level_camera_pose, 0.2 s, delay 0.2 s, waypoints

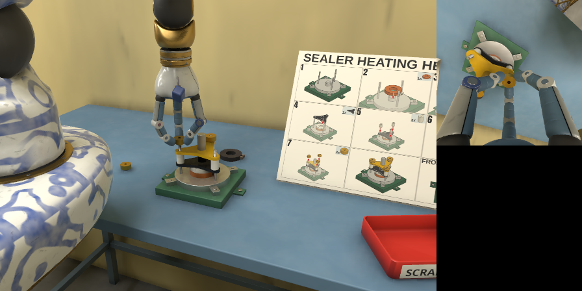R -81 288 719, 0 100 0, -92 0 38, 20, tips 0 -18 146, 15 9 146, -16 9 146. Base. Camera 404, 0 39 92, 100 0 0
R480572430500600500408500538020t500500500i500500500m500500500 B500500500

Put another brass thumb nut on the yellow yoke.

R480573430500600499408500538005t500508496i490494495m511494495
